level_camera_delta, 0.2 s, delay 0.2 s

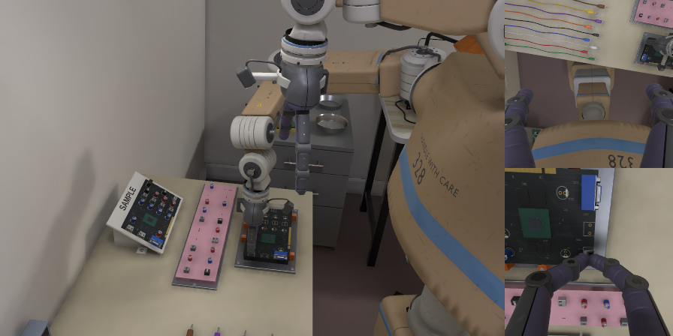R 44 797 901, 0 100 0, -10 0 -99, 0, tips 0 -7 146, 0 7 147. L 80 378 630, 0 100 0, -11 0 99, 126, tips 0 75 146, 0 -74 147. Base. Camera 848, 3 54 84, 100 -6 0

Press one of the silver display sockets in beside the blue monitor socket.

R501517500t500509496i500485493 L501500499500500500500
